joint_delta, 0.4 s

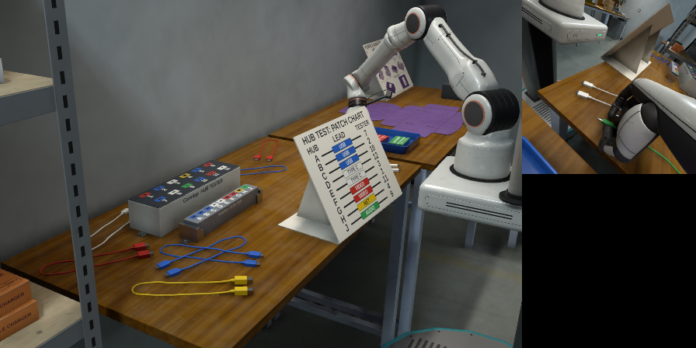R joints 32 48 85 -14 102 -173, 472 -213 880, -22 -2 -98, -25 97 4, 7, tips 24 46 155, 25 87 157, 9 62 101, -14 59 87, -31 56 81. Torso joints 577. Base. Camera -183 1638 1560, 48 -80 -36, -86 -51 1

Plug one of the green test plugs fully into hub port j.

R499505498502496501499t500500500i500500500m499500505r500500505l500500503
